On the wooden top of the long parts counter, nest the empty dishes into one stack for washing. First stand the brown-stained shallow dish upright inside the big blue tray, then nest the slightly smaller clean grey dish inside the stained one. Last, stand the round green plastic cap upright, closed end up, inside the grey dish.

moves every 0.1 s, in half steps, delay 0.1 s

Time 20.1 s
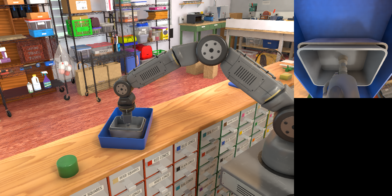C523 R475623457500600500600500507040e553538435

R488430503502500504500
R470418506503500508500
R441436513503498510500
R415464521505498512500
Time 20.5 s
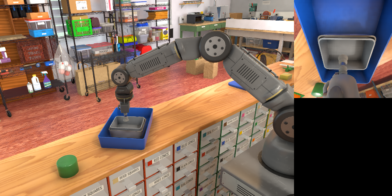C523 R471608458496600501600504507040e552538434

R408490524505500514500
R415504521505500514500
R439514515505500512500
R462520507505500510500
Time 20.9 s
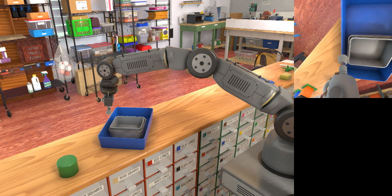C523 R452606462487599505599513508040e541555434

R484512503
hold
hold
hold
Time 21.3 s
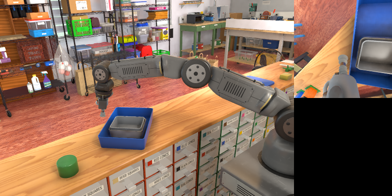C523 R449609463484598506598516508040e540557434

B500500504
B500502516
R500500500 B500504533
B500506548
